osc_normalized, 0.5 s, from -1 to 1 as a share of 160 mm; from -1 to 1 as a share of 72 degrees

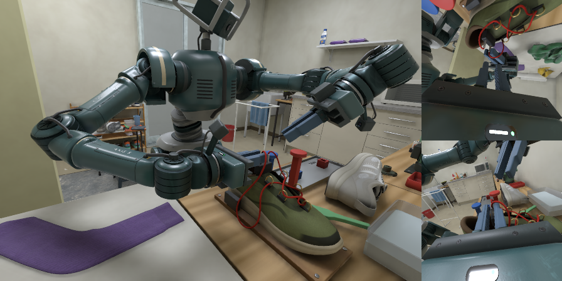R 442 -116 957, 2 100 -1, 100 -2 1, 12. L 485 -76 1017, -50 -55 -67, 74 -67 0, 16. Base. Camera 722 -453 1129, -77 55 -31, 57 82 5

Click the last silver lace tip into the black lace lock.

[0.003, 0.026, 0.103, 0.000, 0.000, 0.000, 0.79, 0.000, 0.000, 0.000, 0.000, 0.000, 0.000, 0.72, 0.000, 0.000, 0.000]
